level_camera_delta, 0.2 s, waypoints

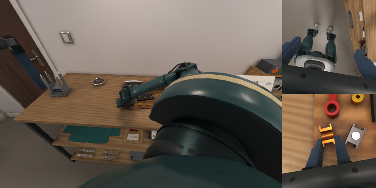R -107 547 503, -15 87 48, 95 0 30, 24. L -242 127 130, 0 100 0, 58 0 81, 110. Base. Head -54 41. Camera 571, 0 66 75, 100 0 0

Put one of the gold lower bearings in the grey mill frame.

R500491500500500500485 L500500500
